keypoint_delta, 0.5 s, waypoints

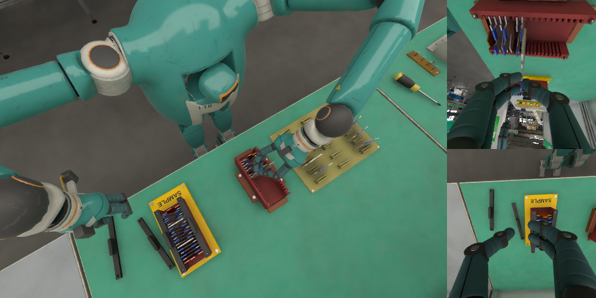R -266 478 22, 0 100 0, 85 0 53, 21, tips 0 -20 145, 12 18 147, -12 18 147. L 95 569 154, -56 79 -24, 48 7 -88, 0, tips 0 7 145, 12 -6 146, -12 -6 146. Base. Camera 713, -3 93 36, 100 3 0

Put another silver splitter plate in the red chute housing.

R500500501497500497504500501t500500500i500501500m500501500 L499525498500501503500501503t500477486i500518491m500518491 B499500500
